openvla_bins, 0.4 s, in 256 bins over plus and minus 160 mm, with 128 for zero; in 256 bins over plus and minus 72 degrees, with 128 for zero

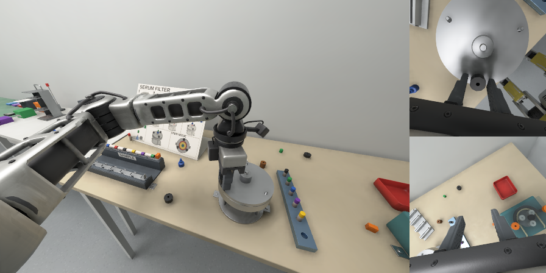R 430 -32 226, 30 44 85, 81 35 -47, 50. L 53 111 364, 0 85 52, 9 52 -85, 36. Base. Head 19 32. Camera 406, 0 -85 -52

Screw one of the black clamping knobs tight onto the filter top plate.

128 128 128 128 128 128 116 129 128 129 128 89 103 84 128 128 128 128 128
